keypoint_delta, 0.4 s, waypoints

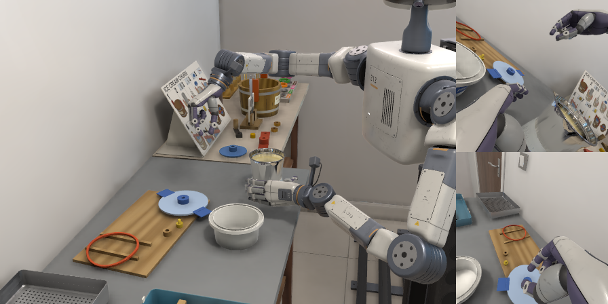R -81 549 1430, 9 93 -37, -93 -5 -35, 7, tips 15 31 124, 15 62 126, 6 44 75, -10 40 66, -21 39 60. L 111 709 1419, -13 21 97, 99 1 14, 96, tips 15 25 116, 21 -118 116, 4 -119 118, -13 -120 114, -28 -116 93. Base. Camera 799, -1 40 92, 100 3 0

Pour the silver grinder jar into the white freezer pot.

R500500500504500501496499497t500500500i500501500m500500500r500500500l501500500 L495508548500499501500501501t500495503i500506504m500506504r500507505l500506505
